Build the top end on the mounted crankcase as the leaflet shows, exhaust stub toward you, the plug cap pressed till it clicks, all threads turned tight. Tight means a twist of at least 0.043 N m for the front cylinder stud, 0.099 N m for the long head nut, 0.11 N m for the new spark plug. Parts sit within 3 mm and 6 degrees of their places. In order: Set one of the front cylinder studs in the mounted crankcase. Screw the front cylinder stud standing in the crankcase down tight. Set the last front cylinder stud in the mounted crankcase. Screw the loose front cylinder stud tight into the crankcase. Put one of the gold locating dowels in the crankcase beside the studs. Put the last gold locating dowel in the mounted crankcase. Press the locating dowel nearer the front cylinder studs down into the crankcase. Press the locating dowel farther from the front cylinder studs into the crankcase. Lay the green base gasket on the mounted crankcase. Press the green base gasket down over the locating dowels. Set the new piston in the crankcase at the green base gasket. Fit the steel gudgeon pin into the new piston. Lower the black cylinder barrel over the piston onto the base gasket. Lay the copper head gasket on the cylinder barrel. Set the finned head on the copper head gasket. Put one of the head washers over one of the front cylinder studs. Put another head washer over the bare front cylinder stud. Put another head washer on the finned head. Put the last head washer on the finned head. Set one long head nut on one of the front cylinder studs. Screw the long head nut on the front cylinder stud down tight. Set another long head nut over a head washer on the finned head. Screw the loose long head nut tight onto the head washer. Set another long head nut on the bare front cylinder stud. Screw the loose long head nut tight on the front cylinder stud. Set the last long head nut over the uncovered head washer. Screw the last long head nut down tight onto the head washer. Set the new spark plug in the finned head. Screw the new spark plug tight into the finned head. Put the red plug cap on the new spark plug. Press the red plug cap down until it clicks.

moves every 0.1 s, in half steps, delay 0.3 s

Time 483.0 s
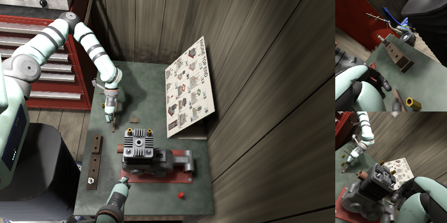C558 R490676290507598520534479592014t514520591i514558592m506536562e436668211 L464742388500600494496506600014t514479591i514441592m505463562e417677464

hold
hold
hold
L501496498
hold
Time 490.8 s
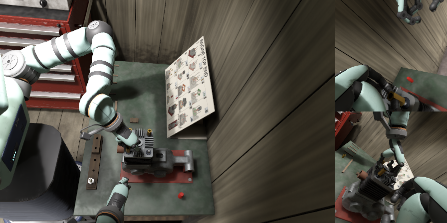C558 R490677289507598520534479592014t514520591i514558592m506536562e436668211 L493685328507600497409507540004t514474590i515452592m506462552e460643414

L497498503500604500500
L497498501498604499500
L497498501498604499500
L497498503498604499500
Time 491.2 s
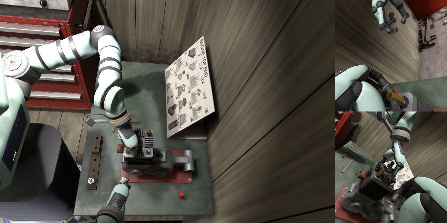C558 R491677289507598520534479592014t514520591i514558592m506536562e436668210 L493685328502600497448504585003t514473591i515452592m506462552e462657419

L495498502498602499500
L495498502500592500500
L497498503500580500500
L497498503500550500500t501494498i502508496e509522434
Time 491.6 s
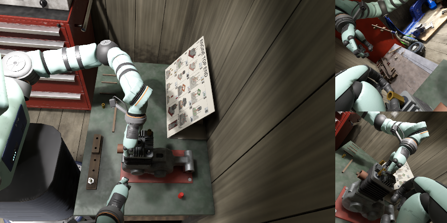C558 R490677289507598520534479592014t514520591i514558592m506536562e436668210 L493685327498600495523505597003t514472591i515451592m506462552e466666408

L498498506501476498500t500499499i500502499
L499498506503412499500t500501500i500499500e491538566
L499496508501386498500t500502500i499498500
L499496506498380499500t500502500i499498500
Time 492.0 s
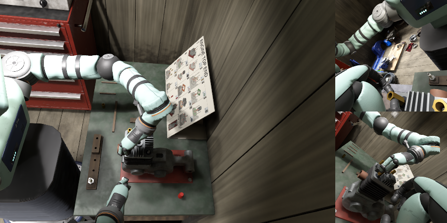C558 R490677289507598520534479592014t514520591i514558592m506536562e436668211 L492685327496600496563506577003t514473591i516452592m506462552e468669400

L498498504498380499500t500503500i499498500e482474562
L499498502498382499500t500505500i499494499m500501502
L497496503498382499500t500503500m500501505
L495494502498382499500i500496499m500500506
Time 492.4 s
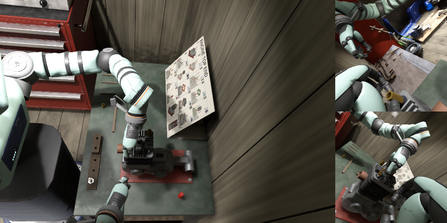C558 R490676290507598520534479592014t514520591i514558592m506536562e436668211 L492685328500600496485504599007t514474591i515448593m506462552e464668416

L495496502499382497500i500499500m500500505
L495496502499382497500t501496500i501505500m500500506
L496496500498384499500t501495500
L496496500500384500500i501505500
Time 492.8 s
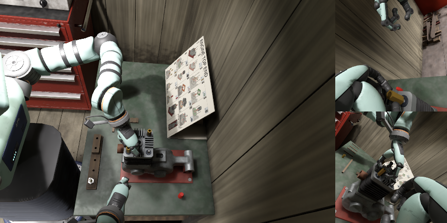C558 R490677290507598520534479592014t514520591i514558592m506536562e436668211 L493685328503600498413504550012t514478591i514443592m506463557e462649413

L495496502502382501500i500505500
L495496502503382499500t500503500i500505500e442422362
L495496502503382499500i500505500e431442352
L496494500500410500500t500501499i500501499e435464378
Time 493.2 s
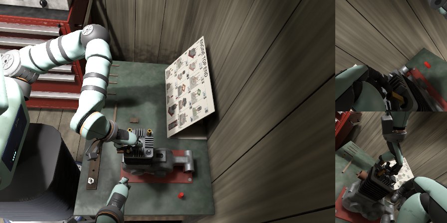C558 R490677289507598520534479592014t514520591i514558592m506536562e436668211 L492685328504600501407504465006t514474591i515448592m506463562e456627389

L498494499498500499500t501495498i501503498m500500499
L499496502498582499500t501492497i501507495m500500497
L498498506498614499500t501491496i502509494
L498496504498618499500i502508495m500500497
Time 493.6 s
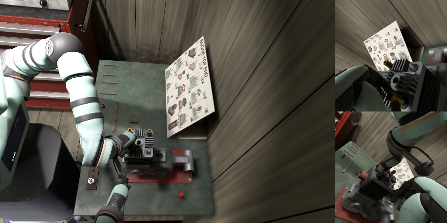C558 R490677289507598520534479592014t514520591i514558592m506536562e436668211 L492685328502600505450505413007t514476590i515450592m506463562e444617370

L499496502500618500500t500491497i502509496m500500497
L498496499500618500500e545590633
L498496499499618502500m500500497
L498498499497618501500
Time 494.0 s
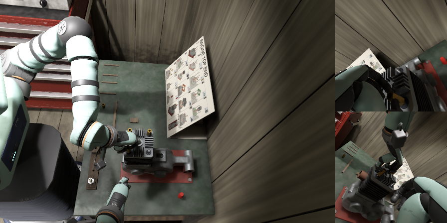C558 R490676290507598520534479592014t514520591i514558592m506536562e436668211 L492685328505600501402505478003t515473589i516451591m506463559e453624397

L497498501498618499500
L497498501498616499500t501493496i501510494m500500498
L497498501497618501500
L497498501497618501500
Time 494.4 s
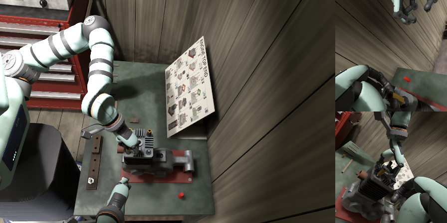C558 R491677290507598520534479592014t514520591i514558592m506536562e436668210 L493685328503600498422504562002t515472590i517451592m506463556e459645418

L497498501497618501500m500499498
L496496500497612501500
L495496502498592499500
L497496503498574499500
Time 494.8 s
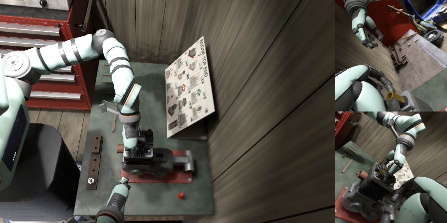C558 R490677289507598520534479592014t514520591i514558592m506536562e436668210 L493685327500600496499504600002t515472590i518451592m506463554e464661414

L495494502500566500500t501494497i500509494e512526416
L497496503501510498500t501497499i500504498e509554460
L500500504503436499500t500500499i500499500
L499498508502394501500t500501500
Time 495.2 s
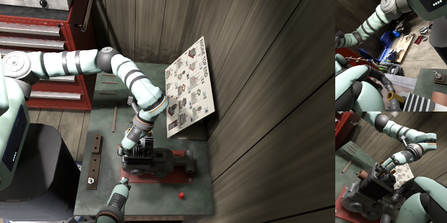C558 R490677289507598520534479592014t514520591i514558592m506536562e436668211 L492685327496600495561506579003t515472590i518451592m506462553e468665398

L499498506500382500500t500502500i500498500e483510584
L500498504498380499500t500503500i500498500
L499498502498380499500t500504500i500497499
L497496503498382499500i499494499m500501504e487440525
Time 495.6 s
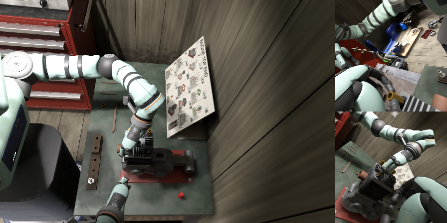C558 R490676290507598520534479592014t514520591i514558592m506536562e436668211 L492685327499600496518504598005t514473590i518449593m506462553e466672411

L497496503498384499500t500502501i498494499m500502506
L495496502498384499500i498497500m500501507
L495496502498382499500t500500501i498501500m499500507
L496496500500382500500t500495500i499505500
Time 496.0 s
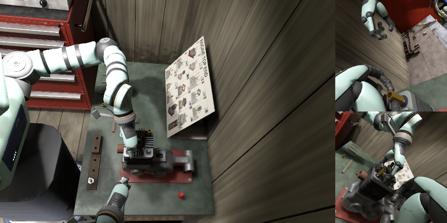C558 R490677290507598520534479592014t514520591i514558592m506536562e436668211 L493685328503600497434504575011t514477590i517445592m506463554e463659417

L497496501500382500500i499505500
L497496503503382499500i500505500
L495496502503382499500i500505500
L493496501502382501500t500503500i500505500e434428356
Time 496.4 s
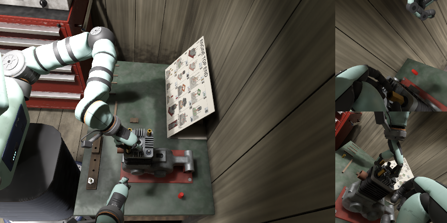C558 R490677290507598520534479592014t514520591i514558592m506536562e436668211 L492685328504600500400504497009t514476590i515446592m505463562e460636399

L495498502502384501500i501505500e423450349
L498492499499418497500i501506500e443478390
L498492499499466497500i500504499e475496452
Lt501497499i501504497m500500499
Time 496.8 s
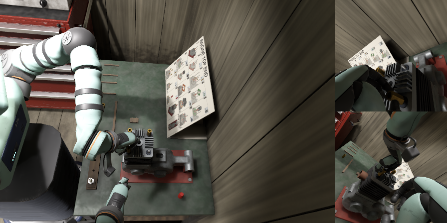C558 R490677289507598520534479592014t514520591i514558592m506536562e436668211 L492685329502600505440505420006t514475591i515451592m505463562e446620369

Lt501493498i501507495m500500497
L496496500t501490496i502509494
L496496498500502500500m500500497
L497498501500536500500t501491496i502510494m500500497
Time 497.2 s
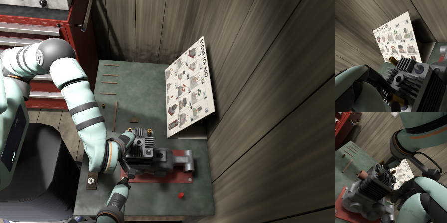C558 R490677290507598520534479592014t514520591i514558592m506536562e436668211 L492685329502600505463505407005t514476590i516453592m505463562e442618363

L499498502500584500500t501492497
L498498504499610502500m500500497e541504618
L498498504497618501500i501510494
L497498501497620501500
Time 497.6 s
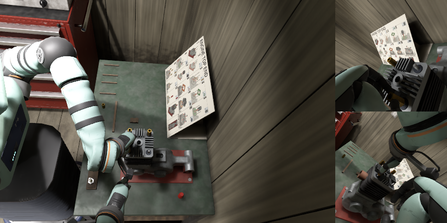C558 R490677289507598520534479592014t514520591i514558592m506536562e436668211 L492685328503600505445506417003t515474590i516452592m505463558e444617372

L497498501498618499500m501500498
L496498500498618499500
L496498500500618500500
L495498502500618500500m500499498
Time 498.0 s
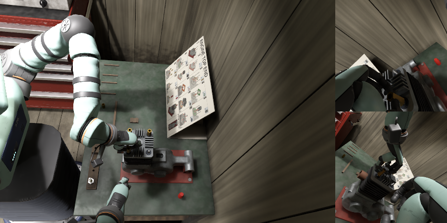C558 R491677290507598520534479592014t514520591i514558592m506536562e436668211 L493685328504600501401504489003t515474590i515452592m505463556e454626401

L497498503498620499500
L497498503498618499500
L497498503498618499500
L497498503497618501500
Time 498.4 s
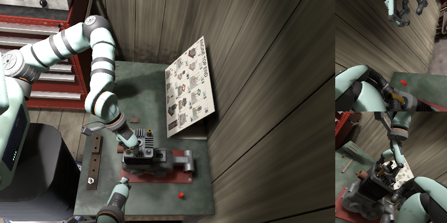C558 R491677289507598520534479592014t514520591i514558592m506536562e435668210 L493685328503600498429503570003t515473590i515452592m506463554e459646419

L497498503497618501500
L497498503496602500500
L497498503497580501500
L497496503500566500500e514512428
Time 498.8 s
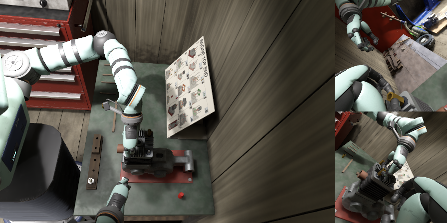C558 R490677289507598520534479592014t514520591i514558592m506536562e436668210 L492685327499600496510504599003t515473590i515452593m506462553e465661412

L497496503501550498500t500495498i502509495e511540429
L498498504501486498500t500498499i501503498e504560486
L499498506500418500500t500500499i500499500
L499498508500388500500t500501500i499498500
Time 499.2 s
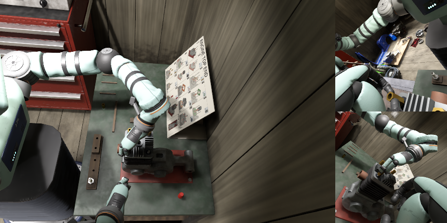C558 R490677289507598520534479592014t514520591i514558592m506536562e436668211 L492685327496600496564505577003t515473590i515452593m506462553e468666397

L499498506500382500500t500502500i499498500
L500498504498382499500t500503500i499498499e483476565
L498496504498382499500t500506500i499494499m500500501
L498496504498382499500t499503500i499493498m500501505e488434517
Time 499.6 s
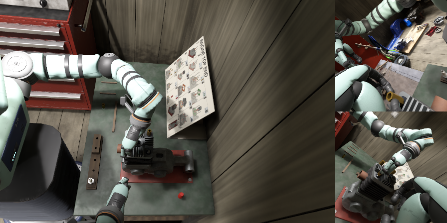C558 R490676290507598520534479592014t514520591i514558592m506536562e436668211 L492685327499600496511504599006t515474590i515449593m506462553e466671412

L497496503498382499500t499501500m500500505
L495496502498382499500i500499500m500500505
L495496502498382499500t500498500i500503500m500500506
L496496500500384500500t500495500i500504500
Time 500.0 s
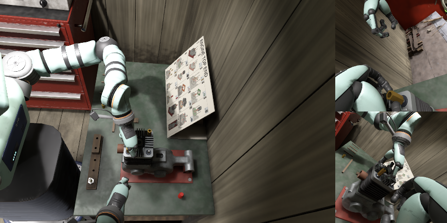C558 R491676290507598520534479592014t514520591i514558592m506536562e436668211 L493685328503600497430504571013t515479590i514443591m506463555e463657416

L496496500502384501500i501505500
L495496502503382499500i500505500
L495496502503382499500i500505500
L495496502502382501500t500502500i500505500e430434354
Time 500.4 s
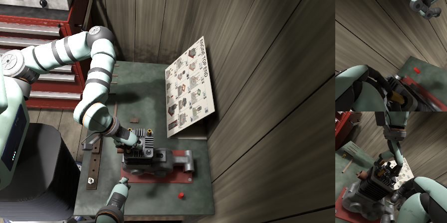C558 R490677289507598520534479592014t514520591i514558592m506536562e436668211 L492685328504600500400504491009t514476590i515445591m506463562e459634397

L495496502500398500500t500504500i500505500e424454363
L498492499499480497500t501500499i500501499
L499494502498570499500t501495498i501504497m500500498
L499498506498610499500t501491497i502508495m500500497
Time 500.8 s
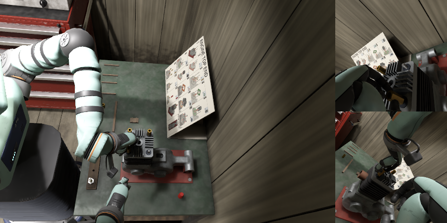C558 R490677289507598520534479592014t514520591i514558592m506536562e436668211 L492686329502600505444505418006t514475590i515450592m506463562e445619368

L498496504498618499500t501492497i502508495
L498496499500618500500t501491497i501508496m500500497
L499496497500618500500t501491497m500500497
L498496499497618501500
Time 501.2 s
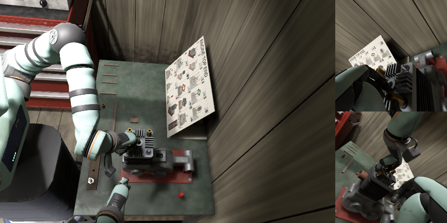C558 R490677290507598520534479592014t514520591i514558592m506536562e436668211 L492685329504600503412505453004t515474590i516452591m506463560e450620389

L497498501497618501500m500500497
L497498501498618499500
L497498501498616499500
L498498499498616499500m500500498
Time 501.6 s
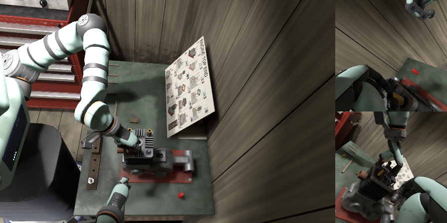C558 R491677290507598520534479592014t514520591i514558592m506536562e436668210 L493685328504600498408504540003t514473590i515451591m506463557e458639414

L498498499500618500500
L496498500499618502500
L496498500497614501500i502509495m500499498
L496496500497598501500
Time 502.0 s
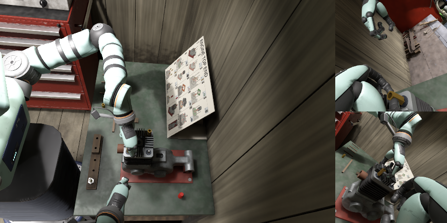C558 R490677289507598520534479592014t514520591i514558592m506536562e436668210 L493685327502600496472504596003t514472590i515451592m506463555e462657418

L495496502498580499500
L493496501500570500500e512524416
L495496502500518500500t501497498i501504498e509550454
L498498504501442498500t501500500i499500500
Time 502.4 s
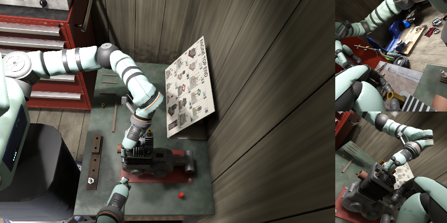C558 R491677289507598520534479592014t514520591i514558592m506536562e436668211 L492685327497600496549505587003t514472590i515451592m506462553e467663403

L499498506503396499500t500501500i499498500e488534578
L499496508500384500500t500502500i499497500
L498498504498380499500t500503500i500498500
L499498502498380499500t500504500i500497499e483464554
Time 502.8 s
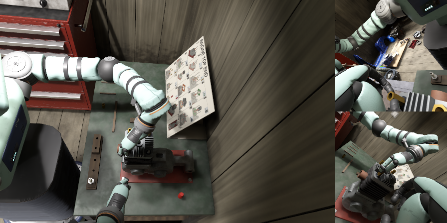C558 R490677289507598520534479592014t514520591i514558592m506536562e436668211 L492685327498600496541504591004t514473590i515450592m506462552e467672406

L499496502498382499500i500495499m500501504
L497496503498384499500m500502506
L495496502498384499500i499498500m500501507
L495496502498382499500m499500507
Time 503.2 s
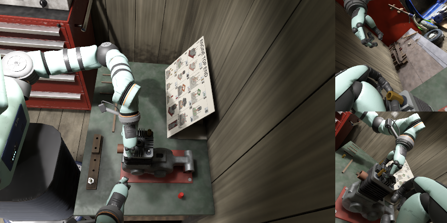C558 R490677290507598520534479592014t514520591i514558592m506536562e436668211 L493685328502600497455504589009t514476590i515447592m506462552e464664418

L496496500500382500500t500496500i500504500
L497496501500384500500i501505500
L497494503501414498500m500500501
L497494503501460498500t500497500i500505500
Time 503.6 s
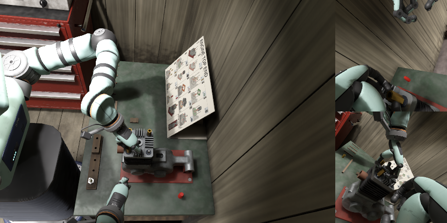C558 R490677290507598520534479592014t514520591i514558592m506536562e436668211 L492685328504600499402504521011t514477590i514444591m505463561e461641406

Li500505500
L498496506500498500500i500505500
Lt500502500i500501500
L497498501t501498498i501503498m500500499
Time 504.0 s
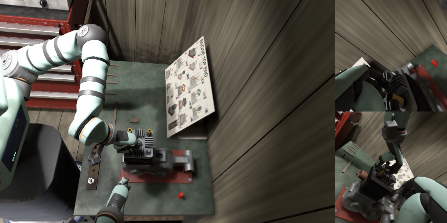C558 R490677289507598520534479592014t514520591i514558592m506536562e436668211 L492685328505600501404505471005t514473590i515449592m505463562e458631395

L496498500500470500500t501494496i501506496m500500497
L496500500499422502500t501491496i501508495
L494498499502394501500i501507496m500500497e441438368
L494498499503384499500t501491497i501508496m500500497e426452353
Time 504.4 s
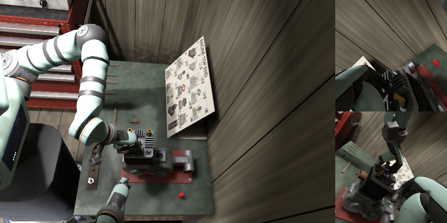C558 R490677290507598520534479592014t514520591i514558592m506536562e436668211 L492685328505600502405505468004t514474590i515451591m505463562e457629392

L498494499499444497500e450472415
L501494503498540499500m500500497
L502496505500600500500i502510495
L500498504500616500500
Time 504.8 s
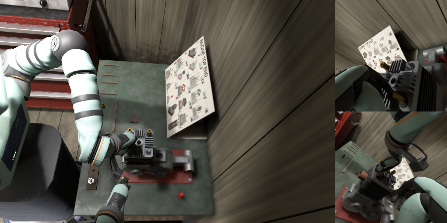C558 R490677289507598520534479592014t514520591i514558592m506536562e436668211 L492685328502600505451506413002t514472589i515450591m505463558e444618368

L499498502498618499500m500500498
L500498500497620501500e552578638
L498498499500620500500e546602635
L498496499500618500500m500499498
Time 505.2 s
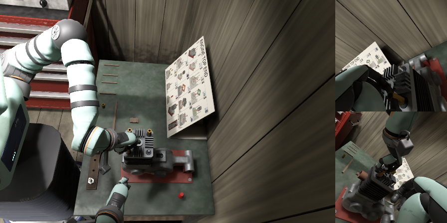C558 R490676290507598520534479592014t514520591i514558592m506536562e436668211 L492685328504600502407505465003t515472590i515451592m505463556e451621392

L498496499498618499500
L497496501498620499500
L497496501498618499500
L498496499498618499500
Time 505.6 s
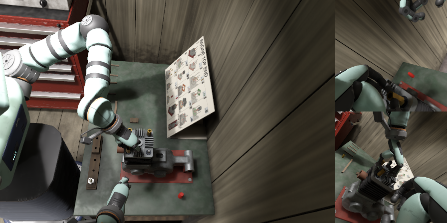C558 R491677290507598520534479592014t514520591i514558592m506536562e436668210 L493685328503600499414503551003t514472590i515451592m505463553e458642416

L497496501498618499500
L496498500498618499500
L496498500497606501500
L496496500497586501500
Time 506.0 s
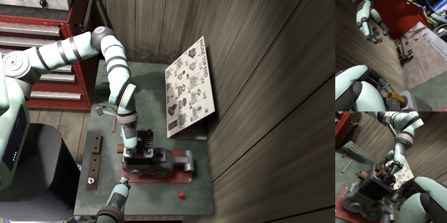C558 R490677289507598520534479592014t514520591i514558592m506536562e436668210 L493685327500600496485504599003t515472590i515451592m505462553e463659416

L495496502498572499500e514512423
L495496502501546498500t500495498i501507497e509540434
L497498503503474499500t500499499i500502499e503554499
L498498506503410499500t500501500i500499500
